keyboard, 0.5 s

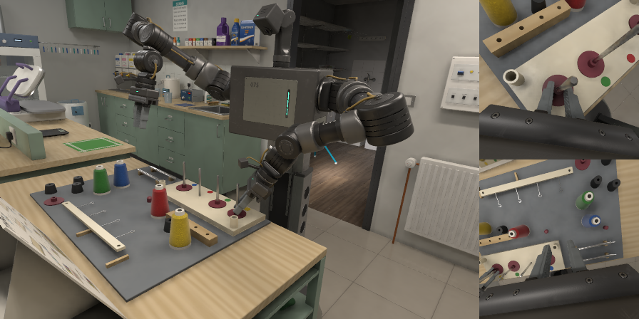R -328 211 1014, -14 98 -15, -73 0 68, 30. L 14 428 851, -57 82 3, 5 0 100, 20. Base. Camera 476, 1 30 95, 100 -4 0

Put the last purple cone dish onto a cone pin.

R> a24 f16 s8 k1 e3 j1 z12 L> r32 z10
